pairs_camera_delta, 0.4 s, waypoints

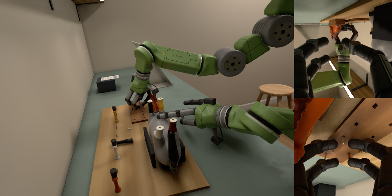R -43 33 798, -16 80 58, -65 36 -67, 15, tips 19 -15 130, 18 16 131, -18 15 131, -18 -15 131. L 117 44 589, -57 -4 82, -80 26 -54, 21, tips 18 4 145, 18 -33 147, -18 -33 146, -18 109 122. Base. Camera 359, -12 -92 -38

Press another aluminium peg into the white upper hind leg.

R: position x=+0 y=+2 z=-1 rotation rx=+0.0 ry=-0.1 rz=-0.2 thumb thumb_x=+0 thumb_y=+0 thumb_z=+0 index index_x=+0 index_y=+0 index_z=+0 middle middle_x=+0 middle_y=+0 middle_z=+0 ring ring_x=+0 ring_y=+0 ring_z=+0 | L: position x=+4 y=+12 z=+6 rotation rx=+2.7 ry=+1.5 rz=-3.9 grip=+1 thumb thumb_x=+0 thumb_y=+0 thumb_z=+0 index index_x=+0 index_y=+0 index_z=+0 middle middle_x=+0 middle_y=+0 middle_z=+0 ring ring_x=+0 ring_y=-2 ring_z=+2 | base forward=+0 left=+0 turn_left=+0.0
